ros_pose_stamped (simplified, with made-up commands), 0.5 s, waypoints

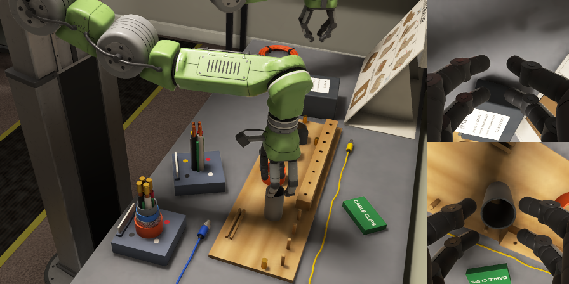R 544 -34 907, 0 0 -100, -66 75 0, 40, tips 18 -28 147, 18 28 146, -18 28 147, -18 -28 146. L 354 575 957, 0 -1 -100, 82 58 0, 15, tips 18 16 147, 18 -15 147, -18 -15 147, -18 15 147. Base. Camera 871 -772 1626, -44 66 -61, 83 55 0
right_pose: {position: {x: 0.5440, y: -0.0337, z: 0.9068}, orientation: {x: 0.351, y: -0.936, z: 0.001, w: 0.002}}
right_gripper: {position: 0.0397}
right_thumb: {thumb_x: 0.0184, thumb_y: -0.0276, thumb_z: 0.1467}
right_index: {index_x: 0.0184, index_y: 0.0281, index_z: 0.1464}
right_middle: {middle_x: -0.0184, middle_y: 0.0277, middle_z: 0.1466}
right_ring: {ring_x: -0.0184, ring_y: -0.0278, ring_z: 0.1463}
left_pose: {position: {x: 0.3543, y: 0.5750, z: 0.9573}, orientation: {x: 0.461, y: 0.888, z: -0.003, w: 0.003}}
left_gripper: {position: 0.0150}
left_thumb: {thumb_x: 0.0184, thumb_y: 0.0155, thumb_z: 0.1466}
left_index: {index_x: 0.0184, index_y: -0.0154, index_z: 0.1468}
left_middle: {middle_x: -0.0184, middle_y: -0.0154, middle_z: 0.1468}
left_ring: {ring_x: -0.0184, ring_y: 0.0154, ring_z: 0.1468}
base: {forward: 0.0000, left: 0.0000, turn_left: 0.000}

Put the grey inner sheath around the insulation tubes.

right_pose: {position: {x: 0.5439, y: -0.0334, z: 0.8852}, orientation: {x: 0.351, y: -0.936, z: 0.001, w: 0.001}}
right_gripper: {position: 0.0395}
right_index: {index_x: 0.0184, index_y: 0.0279, index_z: 0.1464}
right_middle: {middle_x: -0.0184, middle_y: 0.0278, middle_z: 0.1465}
right_ring: {ring_x: -0.0184, ring_y: -0.0279, ring_z: 0.1462}
left_pose: {position: {x: 0.3541, y: 0.5750, z: 0.9574}, orientation: {x: 0.461, y: 0.888, z: -0.003, w: 0.003}}
left_gripper: {position: 0.0152}
left_thumb: {thumb_x: 0.0184, thumb_y: 0.0162, thumb_z: 0.1459}
left_index: {index_x: 0.0184, index_y: -0.0157, index_z: 0.1469}
left_middle: {middle_x: -0.0184, middle_y: -0.0157, middle_z: 0.1469}
left_ring: {ring_x: -0.0184, ring_y: 0.0157, ring_z: 0.1469}
base: {forward: 0.0001, left: 0.0001, turn_left: 0.000}
